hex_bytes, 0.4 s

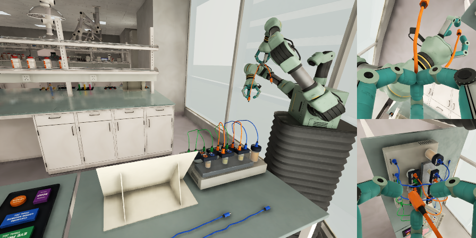R 528 260 1238, -7 85 -52, -16 -53 -83, 40, tips 0 -28 132, 24 14 133, -24 14 133. L 576 15 1261, 8 91 41, -16 42 -89, 1, tips 0 8 133, 7 -5 133, -8 -4 133. Base. Camera 658, 1 33 94, 100 -4 0

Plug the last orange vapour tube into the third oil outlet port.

800800800800800800B81800800800800800800800800800800800800800800800EB1800800800800800800800800800800800800
